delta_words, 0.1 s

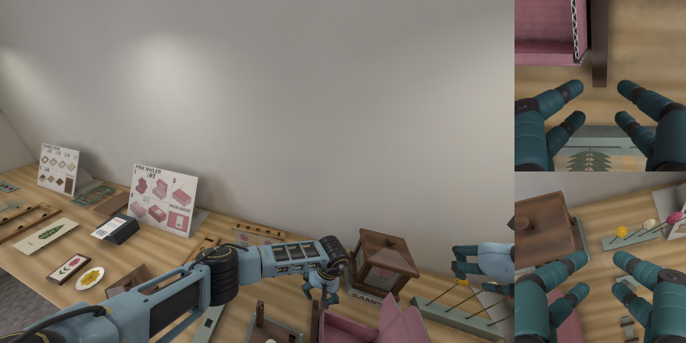R 477 382 212, 26 88 39, 83 0 -56, 23, tips 19 -19 131, 19 20 131, -19 20 131, -19 -20 131. L 202 645 290, 0 100 0, -94 -1 34, 32, tips 19 24 131, 19 -24 131, -19 -24 131, -19 24 131. Base. Head 21 30. Camera 1522, 0 51 86, 100 0 0

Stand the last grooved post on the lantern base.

R right 0 open 1t500500500i500500500m500500500r500500500 L down 11 away 1 tipaway 0 close 1t500500500i500500500m500500500r500500500 B500500500
